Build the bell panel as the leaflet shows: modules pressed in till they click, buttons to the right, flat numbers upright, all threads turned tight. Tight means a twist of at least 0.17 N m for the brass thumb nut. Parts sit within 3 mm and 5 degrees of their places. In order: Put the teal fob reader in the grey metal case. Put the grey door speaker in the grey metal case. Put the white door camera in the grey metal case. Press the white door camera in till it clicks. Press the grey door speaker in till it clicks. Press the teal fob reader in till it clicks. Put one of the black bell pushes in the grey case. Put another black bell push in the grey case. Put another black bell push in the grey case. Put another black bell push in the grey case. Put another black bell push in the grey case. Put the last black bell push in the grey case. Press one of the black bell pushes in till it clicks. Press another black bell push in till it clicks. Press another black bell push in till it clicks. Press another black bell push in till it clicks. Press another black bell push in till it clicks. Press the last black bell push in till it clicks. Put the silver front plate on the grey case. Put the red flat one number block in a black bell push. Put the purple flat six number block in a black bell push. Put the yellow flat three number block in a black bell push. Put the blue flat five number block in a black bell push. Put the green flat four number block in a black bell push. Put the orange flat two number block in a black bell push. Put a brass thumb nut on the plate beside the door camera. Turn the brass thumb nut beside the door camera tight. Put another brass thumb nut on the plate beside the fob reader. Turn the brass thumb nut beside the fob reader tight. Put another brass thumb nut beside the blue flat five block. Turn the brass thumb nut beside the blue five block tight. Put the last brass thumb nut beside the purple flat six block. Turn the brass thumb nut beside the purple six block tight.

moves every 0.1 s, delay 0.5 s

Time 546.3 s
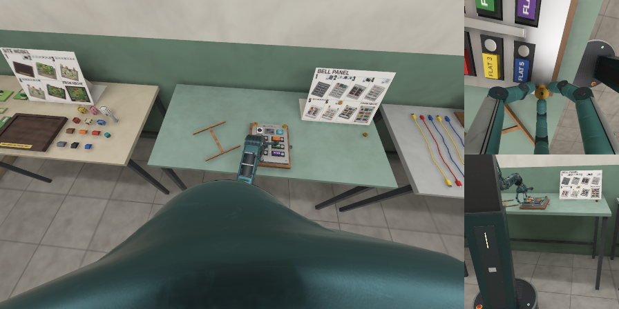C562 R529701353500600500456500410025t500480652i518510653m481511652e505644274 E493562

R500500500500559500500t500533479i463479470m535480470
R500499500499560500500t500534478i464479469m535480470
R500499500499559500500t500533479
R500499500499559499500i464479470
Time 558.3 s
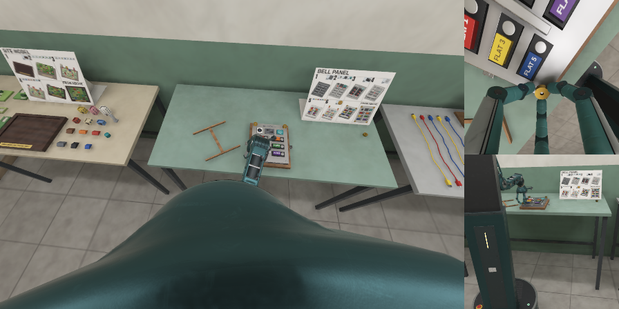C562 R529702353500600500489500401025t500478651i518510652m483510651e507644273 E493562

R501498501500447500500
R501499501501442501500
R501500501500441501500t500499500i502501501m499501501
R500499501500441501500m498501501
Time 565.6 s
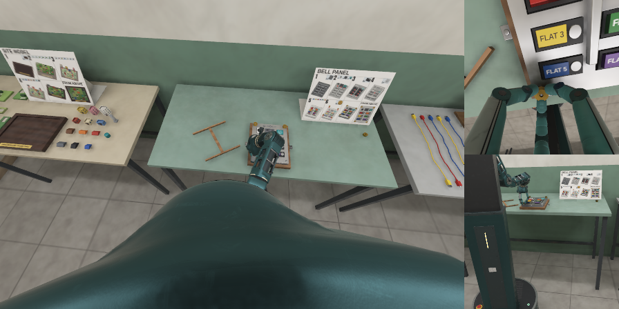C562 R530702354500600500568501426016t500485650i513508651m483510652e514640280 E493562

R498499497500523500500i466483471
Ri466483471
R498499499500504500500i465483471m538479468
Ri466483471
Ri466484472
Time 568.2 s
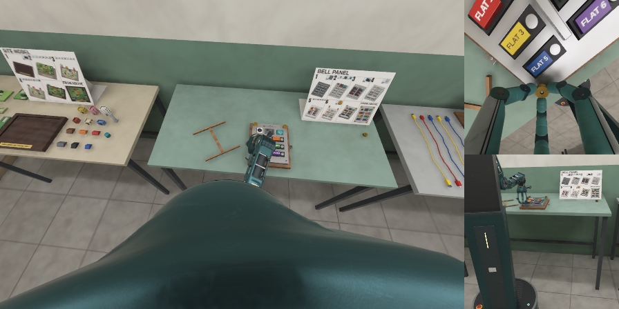C562 R529701353500600500518500402022t500481651i517510652m484509652e509643274 E493562

R493487502500488500500
R482486506500477500500
R470489509499467500500
R460494512499461501500
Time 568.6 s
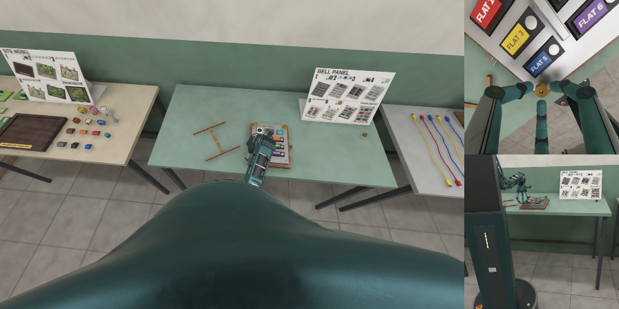C562 R529700353500600500518500402034t500475651i522513652m478513651e509643274 E493562

R456499513500461501500t500499500
R462501511500470501500
R473501508500481501500
R487500504500491501500
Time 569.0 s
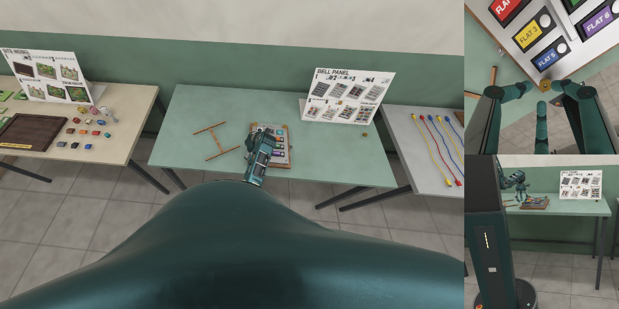C562 R526696354500600500534500406038t500473652i524514653m476514652e509643276 E493562

R496500501
hold
hold
hold
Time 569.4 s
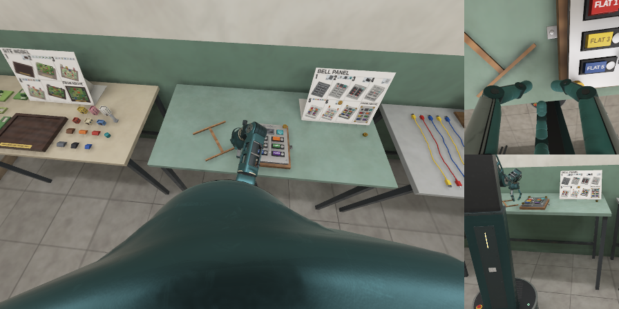C562 R509695359500600500576500435038t500473652i524514653m476514652e507640283 E493562

B499500496
B498500488
B497500478
R501499499 B496500470
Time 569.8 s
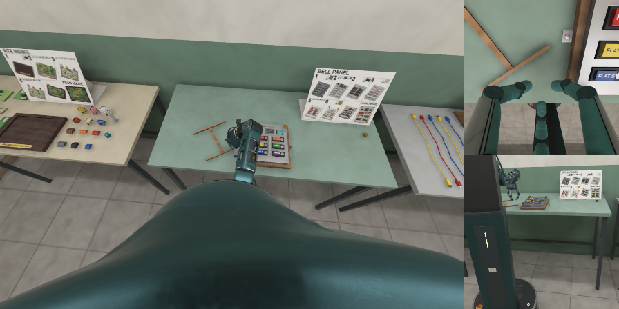C562 R506695360500600500581500441038t500472652i524514653m476514652e507639285 E493562

B495500461
B493500454
R501500500 B492500446
B491500439
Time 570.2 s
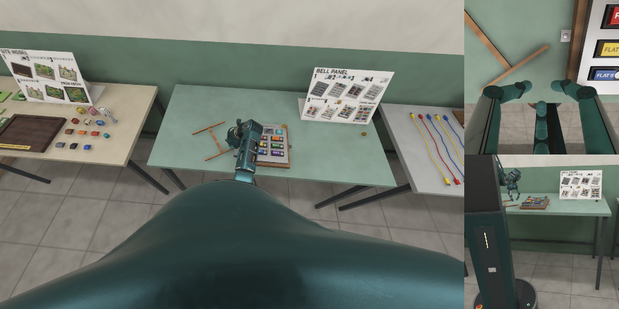C562 R506695360500600500581500441038t500472652i524514653m476514652e507639285 E493562

B490501432
R501500500500501500500 B489501428
B489501424
B489501420
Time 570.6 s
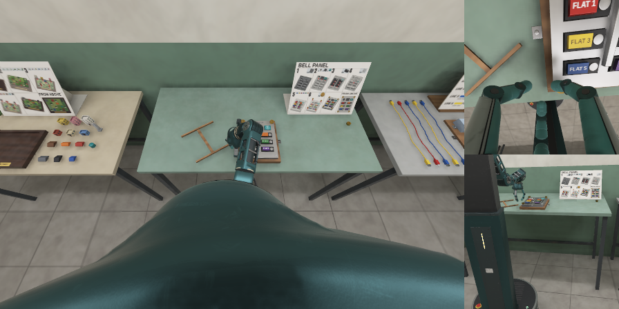C562 R506695360500600500581500441038t500472652i524514653m476514652e507639285 E493562

B488501416
B487501415
R500499499 B487501414
B487501413
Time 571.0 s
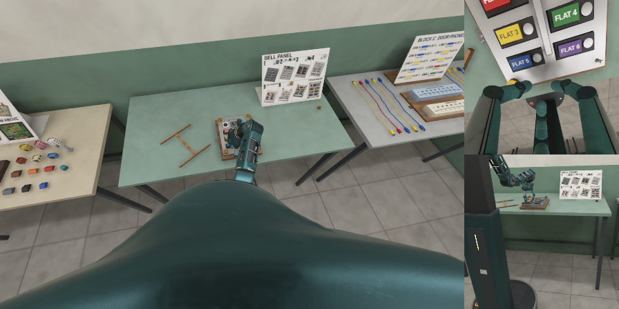C562 R506695360500600500581500441038t500472652i524514653m476514652e507639285 E493562

B488501413
B488501415
B488501419
B488501423
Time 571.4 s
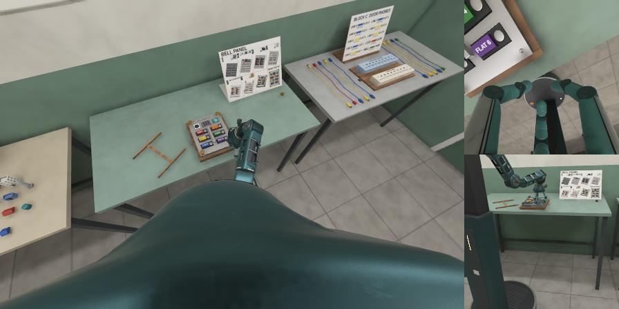C562 R506695360500600500580500440038t500472652i524514653m476514652e507639285 E493562

B489501427
B490501432
B491501438
B492501445
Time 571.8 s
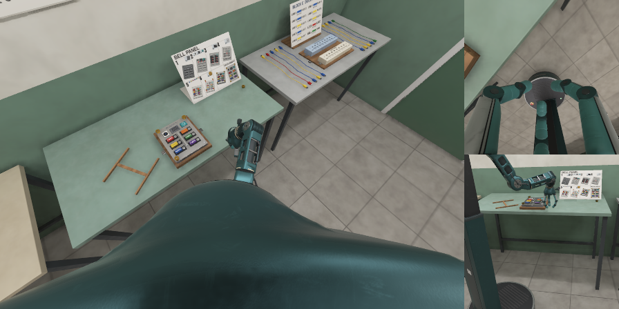C562 R506695360500600500580500440038t500472652i524514653m476514652e507639285 E493562

B493501453
R499500500 B495501461
R498500500 B496501469
B497501477
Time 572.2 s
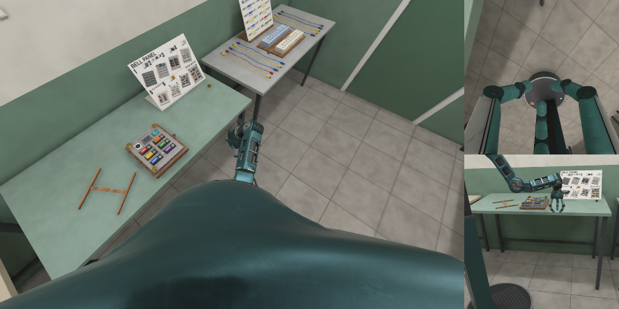C562 R506695360499600500580500440038t500472652i524514653m476514652e507639285 E493562

B498500486
R499500501500499499500
B504500500
R499500500500500500500 B512500504
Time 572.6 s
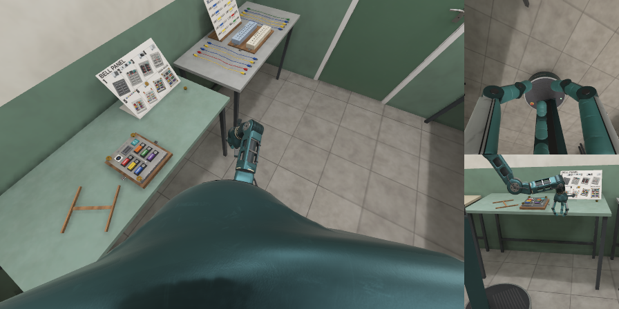C562 R506695360499600500580500440038t500472652i524514653m476514652e507639285 E493562

B520501506
B528501508
B536501509
B544501509
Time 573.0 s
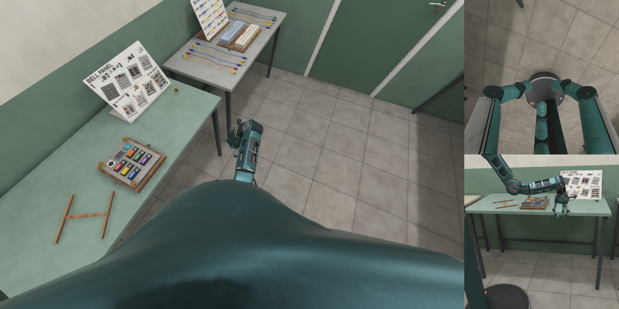C562 R506695360500600500580500441038t500472652i524514653m476514652e506639285 E493562

R500501502 B550501512
B555501515
B561501518
B565501520
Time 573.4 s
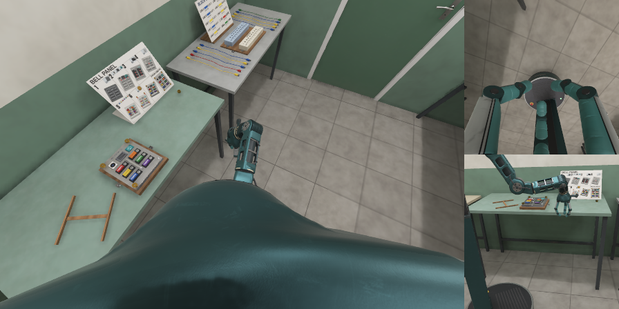C562 R506695361500600500580500441038t500472652i524514653m476514652e506639286 E493562

B569501521
R499501501 B572501522
B574502523
B575502524
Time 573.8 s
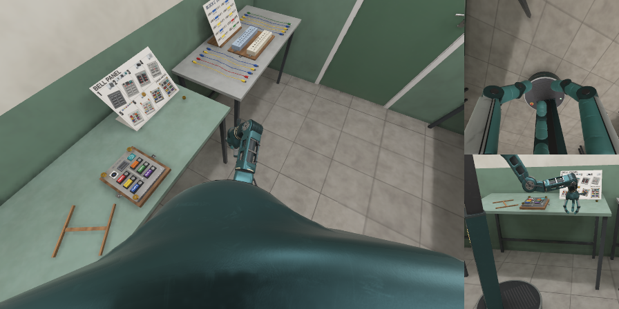C562 R506695360500600500580500441038t500472652i524514653m476514652e506639286 E493562

B575502522
B574501521
B571501522
B569501522
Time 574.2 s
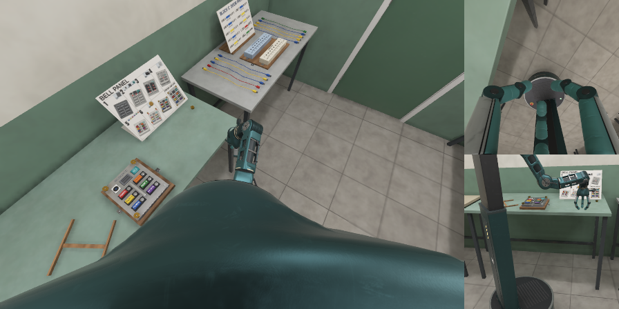C562 R506695360500600500580500441038t500472652i524514653m476514652e506639285 E493562

B565501521
B561501519
B556501518
R500499499 B550501516
